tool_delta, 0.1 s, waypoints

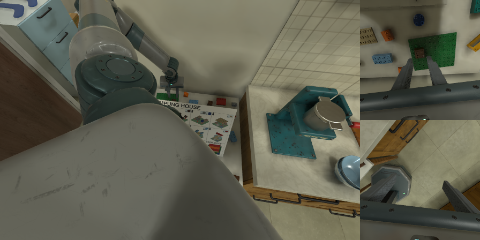R 516 522 -186, 0 100 0, 49 0 -87, 128. L -44 745 599, 0 99 13, -100 0 5, 39. Base. Head 60 61. Camera 833, 0 87 49, 100 0 0

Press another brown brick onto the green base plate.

R500500500500500499500 L498500482500500502500 B501500500 E499500
